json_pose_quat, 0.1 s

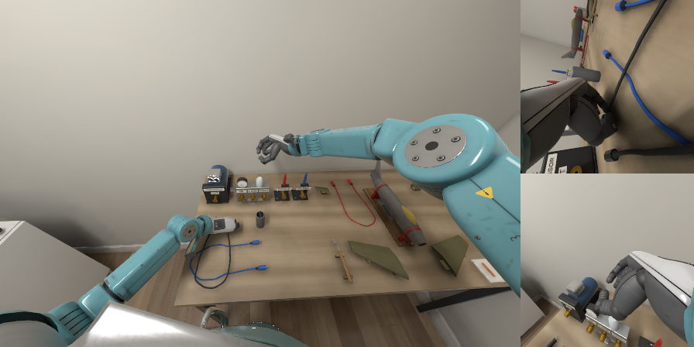R 587 127 251, -27 70 -67, 91 40 6, 8, tips 18 31 106, 18 64 107, 6 43 74. L 435 217 1, 48 14 -87, -37 93 -5, 0, tips 18 -37 106, 19 -54 107, 6 -44 69. Base. Head 12 44. Camera 113 17 640, 70 15 -70, 21 -98 0
{"right": {"position": [0.587, 0.127, 0.251], "rotation": [0.327, -0.488, -0.772, -0.244], "gripper": 0.008, "thumb": [0.018, 0.031, 0.106], "index": [0.018, 0.064, 0.107], "middle": [0.006, 0.043, 0.074]}, "left": {"position": [0.435, 0.217, 0.001], "rotation": [0.258, -0.187, 0.947, 0.024], "gripper": 0.000, "thumb": [0.018, -0.037, 0.106], "index": [0.019, -0.054, 0.107], "middle": [0.006, -0.044, 0.069]}, "base": [0.000, 0.000, 0.000], "head": [0.210, 0.769]}

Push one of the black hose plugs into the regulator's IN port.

{"right": {"thumb": [0.018, 0.030, 0.106], "index": [0.017, 0.064, 0.108], "middle": [0.006, 0.043, 0.075]}, "left": {"position": [0.446, 0.217, 0.022], "rotation": [0.259, -0.185, 0.948, 0.023], "thumb": [0.018, -0.041, 0.104], "index": [0.020, -0.050, 0.106], "middle": [0.006, -0.044, 0.066]}}
